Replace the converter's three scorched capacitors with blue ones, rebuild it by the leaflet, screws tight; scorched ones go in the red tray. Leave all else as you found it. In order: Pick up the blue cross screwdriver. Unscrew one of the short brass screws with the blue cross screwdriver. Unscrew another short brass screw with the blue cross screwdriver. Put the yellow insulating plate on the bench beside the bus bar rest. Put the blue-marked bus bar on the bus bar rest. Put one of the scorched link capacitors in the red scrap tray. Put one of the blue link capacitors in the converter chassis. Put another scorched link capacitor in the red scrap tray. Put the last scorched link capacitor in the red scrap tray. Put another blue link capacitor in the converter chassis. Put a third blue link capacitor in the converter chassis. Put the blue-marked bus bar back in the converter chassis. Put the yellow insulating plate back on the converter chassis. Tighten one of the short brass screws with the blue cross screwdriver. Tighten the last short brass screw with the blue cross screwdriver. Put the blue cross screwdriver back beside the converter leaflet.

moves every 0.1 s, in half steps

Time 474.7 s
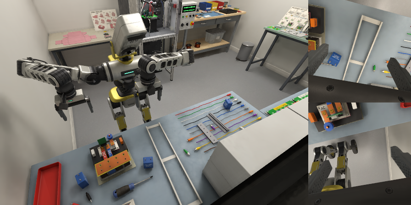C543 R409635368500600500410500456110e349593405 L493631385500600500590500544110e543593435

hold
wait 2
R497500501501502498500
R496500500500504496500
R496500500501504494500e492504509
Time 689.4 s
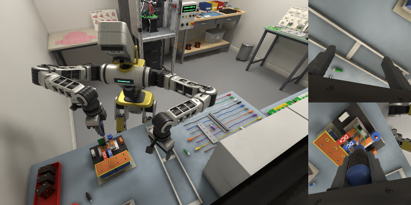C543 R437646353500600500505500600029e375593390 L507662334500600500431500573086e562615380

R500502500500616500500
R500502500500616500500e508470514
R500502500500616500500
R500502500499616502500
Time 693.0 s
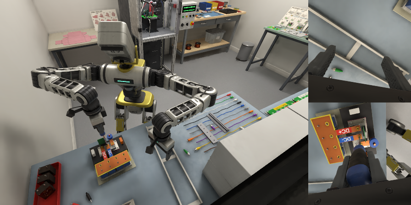C543 R437645354500600500440500580029e374596389 L507662334500600500431500573086e562615380

R499498502500382500500
R500500500500382500500
R498502499500386500500e497516493
R498506499500404500500
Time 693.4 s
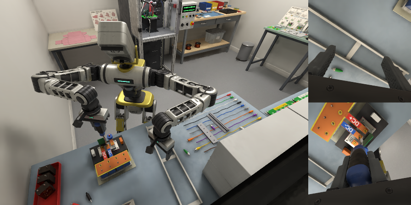C543 R436645353500600500400500506029e373601387 L507661334500600500431500573086e562615380

R500508500500428500500
R500506500500460500500
R500502500
R500502500500498500500
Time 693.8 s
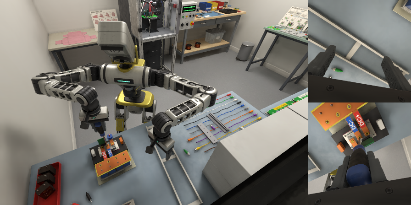C543 R436646354500600500402500481029e373603387 L507662334500600500431500573086e562615380

hold
hold
R500502500500550500500
R502502501500600500500
R502502501500616500500e502478508
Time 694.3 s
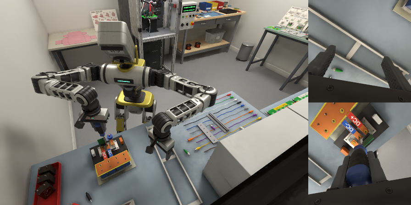C543 R436646354500600500400500506029e373602387 L507662334500600500431500573086e562615380

R503502499500616500500
R501502498500616500500
R500502500500616500500
R500502500500618500500e503476511
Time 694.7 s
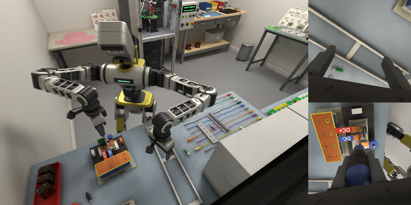C543 R437646353500600500451500587029e374597389 L507662334500600500431500573086e562615380

R500502500500618500500
R500502500500616500500
R501502498500616500500
R501502498500616500500e509472512
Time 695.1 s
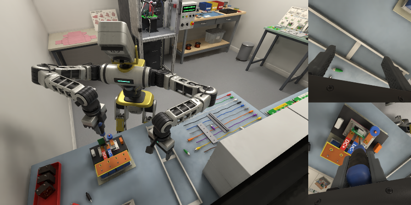C543 R437646353500600500537500593029e375592391 L507662334500600500431500573086e562615380

R500502500500616500500
R500502500499618502500
R500502500500618500500
R500502500500616500500e512472514
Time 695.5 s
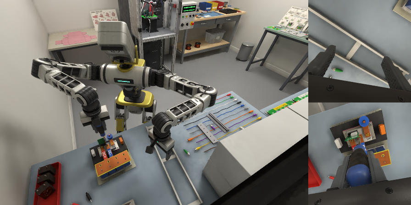C543 R437646353500600500592500540029e377586394 L507662334500600500431500573086e562615380

R500502500500616500500
R500502500500616500500
R500502500500616500500e519470519
R500502500500616500500
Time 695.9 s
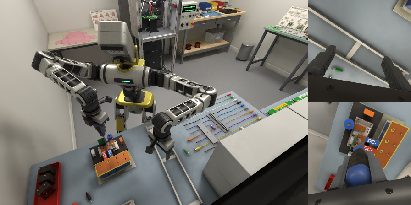C543 R436646353500600500583500445029e380580398 L507662334500600500431500573086e562615380

R500502500500616500500
R500502500500618500500
R500502500500610500500
R500502500500566500500
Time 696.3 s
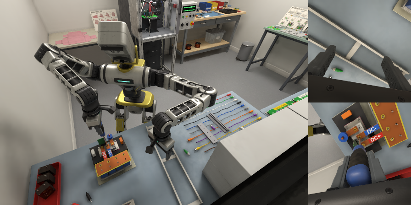C543 R436646353500600500512500401029e385574402 L507662334500600500431500573086e562615380

R500502500500522500500
hold
hold
R500498500500484500500
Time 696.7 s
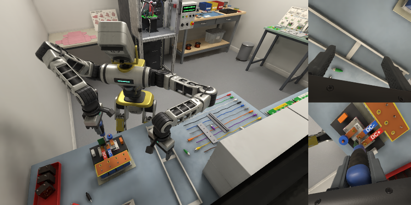C543 R436646353500600500501500400029e386573402 L507662334500600500431500573086e562615380

R500492500500462500500
R501492498500428500500
R501496498500398500500e482522484
R501498498500384500500
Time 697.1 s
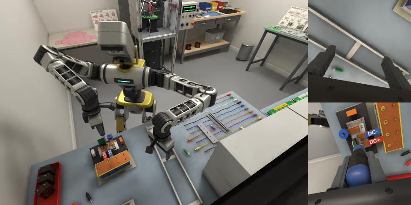C543 R436645353500600500551500414029e383576400 L507662334500600500431500573086e562615380

R500498500500382500500
R500500500500382500500
R500500500500382500500
R500500500500384500500e488524486
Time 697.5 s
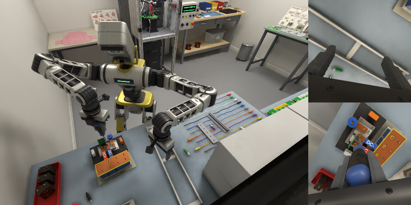C543 R437645353500600500597500475029e378583395 L507662334500600500431500573086e562615380

R500500500500384500500
R502500501500382500500
R502500501500382500500
R500500500500382500500e493524489
